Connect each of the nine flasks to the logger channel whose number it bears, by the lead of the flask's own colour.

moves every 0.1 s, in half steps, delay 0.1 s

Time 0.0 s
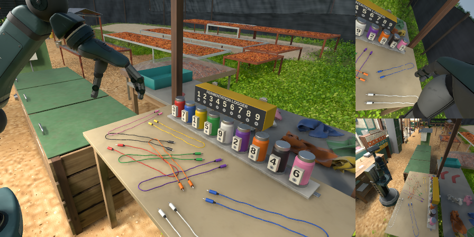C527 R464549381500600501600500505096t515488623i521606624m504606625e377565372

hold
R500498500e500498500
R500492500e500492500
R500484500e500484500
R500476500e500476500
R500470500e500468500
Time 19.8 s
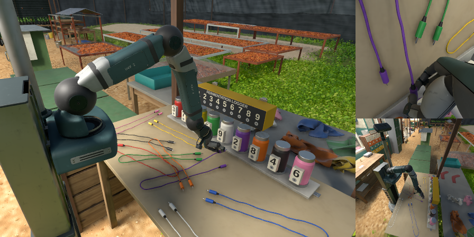C527 R558654462588546487474569567000t518534606i518559608m505540564e495525438

R519496506468464500500
R525506511476468500500
R529518516486480500500
R529526521494492502500
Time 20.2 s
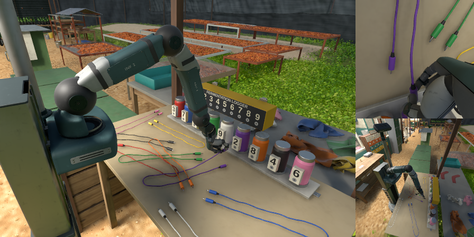C527 R563654466589545501459581541000t518534606i518559608m505540564e495526438

R524524520498498501500
R515518514
R507510507
hold
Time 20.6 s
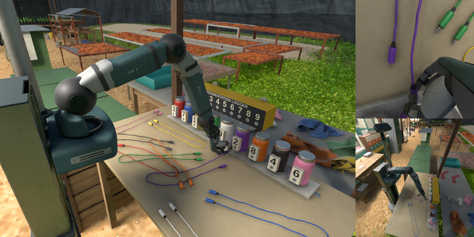C527 R567659469589546502458581540000t518534606i518559608m505540564e497532439

hold
R503494505498498501500
R509492509497496500500
R511494509497496500500
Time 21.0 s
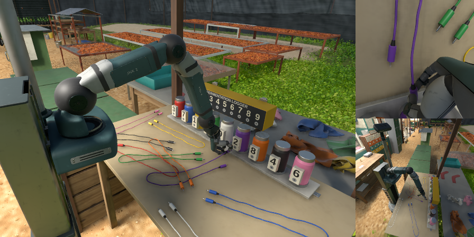C527 R568658469589546502457581539000t518534606i518559608m505540564e497532439

R513498511
R510500510
R509500509
R507500507
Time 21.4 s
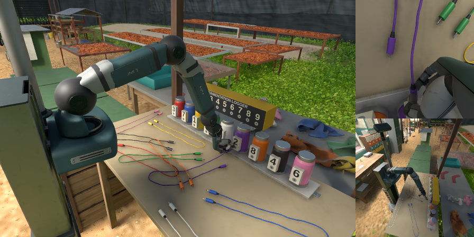C527 R570657472589546503457582538000t518534606i518559608m505540564e497533440

R506500505
R506500505
R506500505500500500500
hold
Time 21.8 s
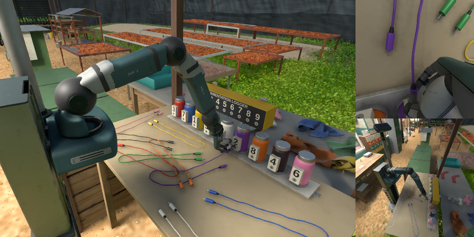C527 R572658473589546503456582538000t519535606i518559608m505540564e497534440

hold
hold
R505498504
R507498507
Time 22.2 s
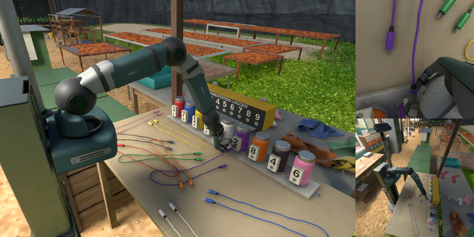C527 R572658473589546503456582538000t519535606i518559608m505540564e497534440

R510498507
R511498509
R514496510500500500500
R514496510
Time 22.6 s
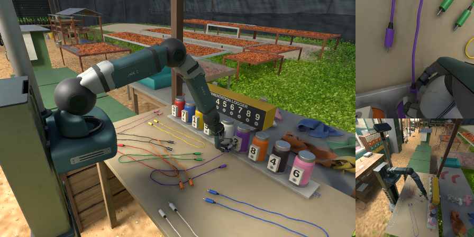C527 R573658474588547503456581538000t520535606i518559608m505540564e498535441

R515496511500500500500
R516496508
R512496506500500500500
hold
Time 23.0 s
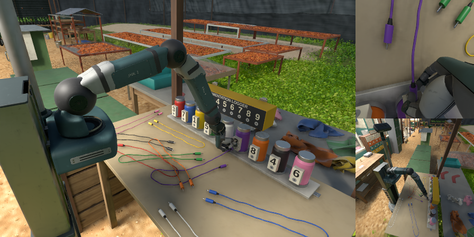C527 R574658475588547503455581538000t522535606i518559608m505540564e498536441

hold
R508496504t499511494i502488494
R505496504500500500500t500500501i500499500
R504498502t500498500i500502500
R500498500t500495500i500504500
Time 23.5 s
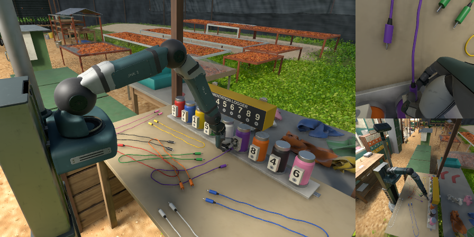C527 R574658475588547503455581537000t522535607i518559608m505540564e498536441

R494498499t498490500i499511500m500501503
R486494498t496490499i498514499m501501505
R479488498500498500500t496492500i499509500m501501505
R470484496i499503500m501502505
